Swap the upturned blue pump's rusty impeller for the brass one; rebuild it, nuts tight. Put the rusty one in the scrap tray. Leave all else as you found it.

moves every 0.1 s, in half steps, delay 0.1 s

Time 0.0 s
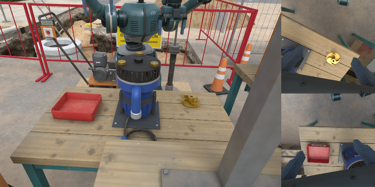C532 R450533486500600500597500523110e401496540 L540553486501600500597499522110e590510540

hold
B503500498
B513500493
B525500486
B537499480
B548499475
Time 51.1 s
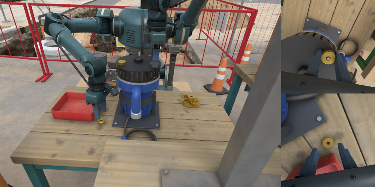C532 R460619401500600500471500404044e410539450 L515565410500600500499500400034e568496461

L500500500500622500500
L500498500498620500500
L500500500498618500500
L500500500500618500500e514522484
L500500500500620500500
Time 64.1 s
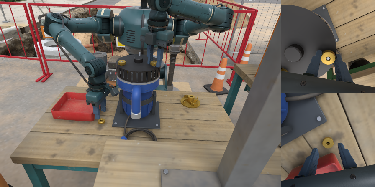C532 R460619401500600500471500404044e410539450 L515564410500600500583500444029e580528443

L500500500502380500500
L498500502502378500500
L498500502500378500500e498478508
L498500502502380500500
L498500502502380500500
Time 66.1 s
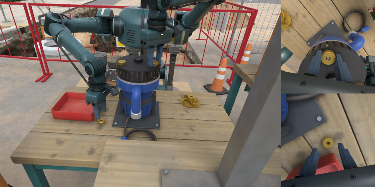C532 R460619401500600500471500404044e410539450 L515564411500600500426500433029e575503455

L500500498500474502500
hold
hold
L500500500500550500510
L500500500498600500509
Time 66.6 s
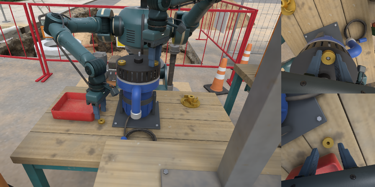C532 R460619401500600500471500404044e410539450 L515564411500600500431500428029e575503455

L500500500498618500500
L500500500500620500500e510524484
L500500500500620500500
L500500500500620500500
L500500500500622500500
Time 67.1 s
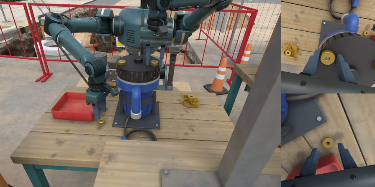C532 R460619401500600500471500404044e410539450 L515564411500600500402500520038e577508452

L500500500500620500500
L500500500498620500500e506520490
L500502500498620500500
L500500500500620500500
L500500500500620500500
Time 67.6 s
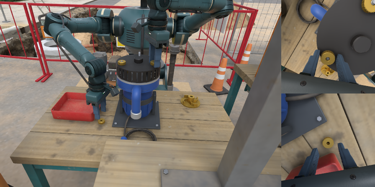C532 R460619401500600500471500404044e410539450 L515564411500600500475500597038e580515448

L500500500500620500500e502518490
L500500500500620500500
L500500500500620500500
L500502498500620500500
L500502500498622500500e502516494
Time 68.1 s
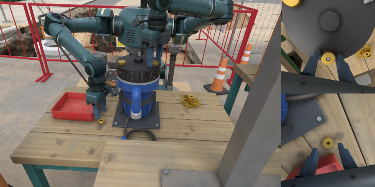C532 R460619401500600500471500404044e410539450 L515564410500600500583500555038e580522444

L498500500500620500500
L500498500500620500500
L500500500500622500500
L500500500498620500500e500512496
L500500500500604500462
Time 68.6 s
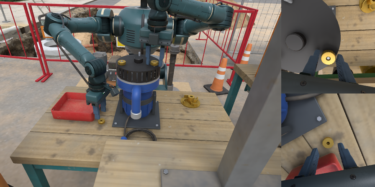C532 R460619401500600500471500404044e410539450 L515564410500600500591500459038e580526443

L500500500500524500500
L500502500500434500500
L500500500500390500500
L500500500500382500500e502480508
L498500500500382500500
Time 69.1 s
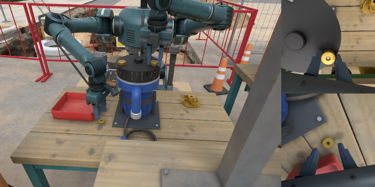C532 R460619401500600500471500404044e410539450 L515564410500600500599500483029e580526443

L498500502502382500500
L498500502502382500500
L498500502502382500500e500478510
L498500500500382500500
L498500500500382500500
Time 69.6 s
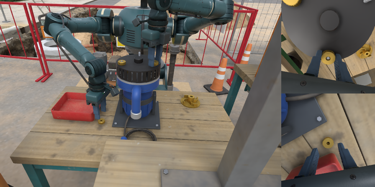C532 R461619401500600500471500404044e410539450 L515564410500600500560500580029e580521445

L498500500502382500500
L498500500502382500500e496476512
L498500500500384500500
L496500500500382500500
L498500500500382502500
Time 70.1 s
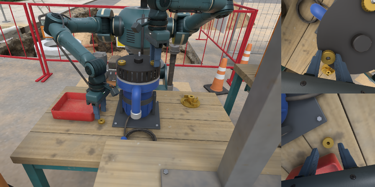C532 R460619401500600500471500404044e410539450 L515564410501600500456500590029e580515448

L498500500500382502500e494476512
L498500500502382500500
L498500500502382500500
L498500500500382502500e490472516
L498500500500382500500
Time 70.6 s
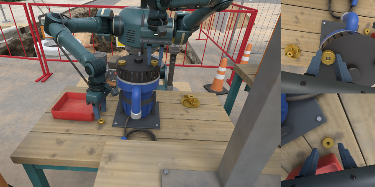C532 R460619401500600500471500404044e410539450 L515564411500600500400500491029e577507452

L498500498500382500500
L498498500500382502500
L498496500500384500500e481472521
L500494500500384500500
L500494500500382500500
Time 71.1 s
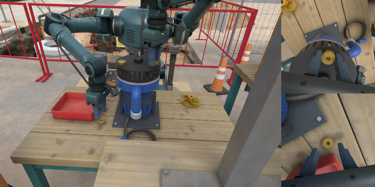C532 R460619401500600500471500404044e410539450 L515563410500600500462500407029e573500457

L500496500500390500500
L500498500500432500500
L500498500500476500500
hold
L500500500500500500500
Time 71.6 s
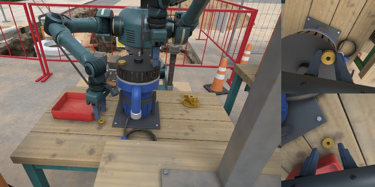C532 R460619401500600500471500404044e410539450 L515562411500600500515500401029e570497460

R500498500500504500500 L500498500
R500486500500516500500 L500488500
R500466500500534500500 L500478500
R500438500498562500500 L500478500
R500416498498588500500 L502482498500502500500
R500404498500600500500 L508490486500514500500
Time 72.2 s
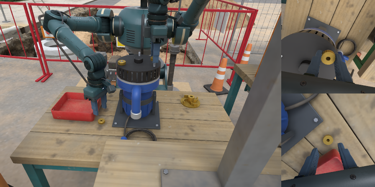C532 R460609401500600500440500420044e409533452 L515559410500600500514500401029e570496461

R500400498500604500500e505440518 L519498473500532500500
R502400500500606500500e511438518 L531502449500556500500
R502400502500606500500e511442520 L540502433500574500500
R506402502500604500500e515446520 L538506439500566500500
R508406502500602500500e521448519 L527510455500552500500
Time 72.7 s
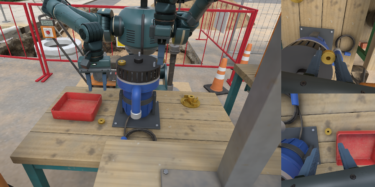C532 R461582401500600500400500505044e412517457 L522558399500600500470500405030e572504454

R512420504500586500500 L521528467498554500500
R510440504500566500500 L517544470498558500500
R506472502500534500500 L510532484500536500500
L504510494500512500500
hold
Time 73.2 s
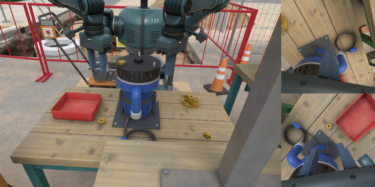C532 R463567402500600500420500560044e415510460 L527565391500600501434500425000e574510449

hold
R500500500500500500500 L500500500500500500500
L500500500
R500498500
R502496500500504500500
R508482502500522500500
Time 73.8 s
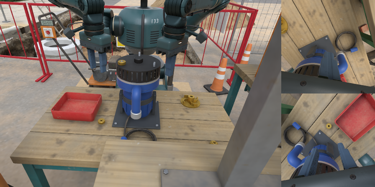C532 R463567402500600500420500560044e415510460 L527565391500600500434500425000e574510449

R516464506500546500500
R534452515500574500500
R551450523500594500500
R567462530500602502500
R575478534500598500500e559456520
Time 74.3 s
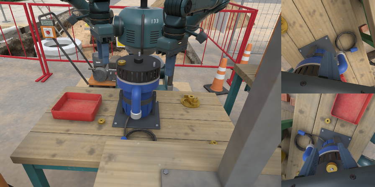C532 R472556406500600500468500595044e424501463 L527565391500600500434500425000e574510449

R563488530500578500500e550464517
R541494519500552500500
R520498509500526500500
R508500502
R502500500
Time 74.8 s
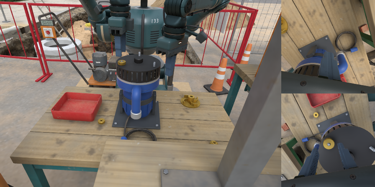C532 R484554412499600500520500598044e432496466 L527565391500600500434500425000e574510449

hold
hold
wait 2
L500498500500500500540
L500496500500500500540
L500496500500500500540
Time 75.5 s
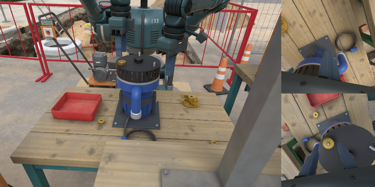C532 R484554412500600500519500598044e432496465 L527564391500600500434500425000e574510449

L500498500500500500540
L500500500500500500540
L500500500500500500538
hold
hold
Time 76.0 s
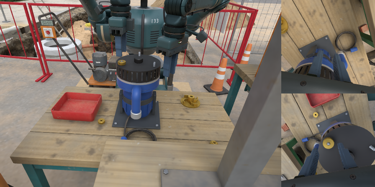C532 R484554412500600500519500598044e432496465 L527564391500600500434500425033e574510449

hold
hold
L524530491492494488500
L549558481487488478500
L559570478487484474500e514520490
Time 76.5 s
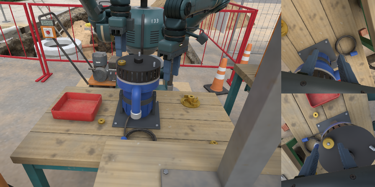C532 R484554412500600500519500598044e432496465 L530569390506600497436501423044e574510450

L559570478485484474500e512526486
L557570478485486474500e512532484
L559566478485486474500e513538482
L559566478485484474500e511544480
L559566478485484474500e509548480
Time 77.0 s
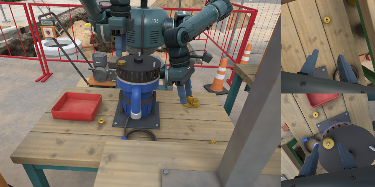C532 R484554412500600500519500598044e432496465 L546587383531594486449504414044e577517446

L557564480487486474500e507552480
L557566482487486474500e501554480
L557566480485484474500e497556482
L557564480485484474500e493560482
L557564480485486474500e496570484
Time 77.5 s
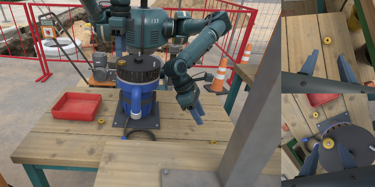C532 R484554412500600500519500598044e432496465 L561605378555581480463503407044e578532441

L553560482487488476500e492564488
L532536491490492484500
L510510496
hold
hold
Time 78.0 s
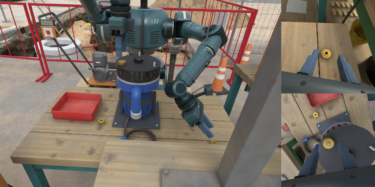C532 R484554412500600500519500598044e432496466 L570615375568570478470499405044e577544438

L508524498e508526498
L518546495e512546498
L522550495e506540498
L516536494
L512528496500500500500
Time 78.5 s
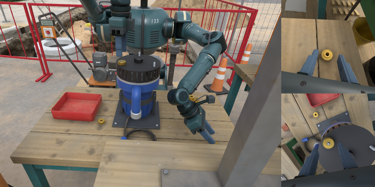C532 R484554412500600500519500598044e432496465 L574623373568570479470500405044e578550438

L510526496
L506518498
hold
hold
hold
L502500498
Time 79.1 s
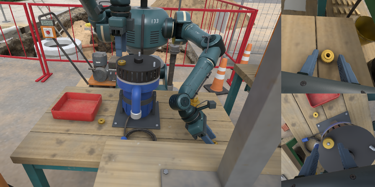C532 R484554412500600500519500598044e432496465 L575627373568570479470500404044e578554438

L504504498
L506506498
L508506498
L506506498
L506508498
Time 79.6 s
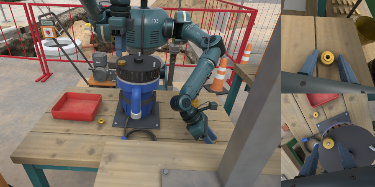C532 R484554412500600500519500598044e432496465 L577629372568570479470500404044e578555438

L504506498
hold
L502502500
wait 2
L502502500500500500460
L502502500500500500460
L502502500500500500460
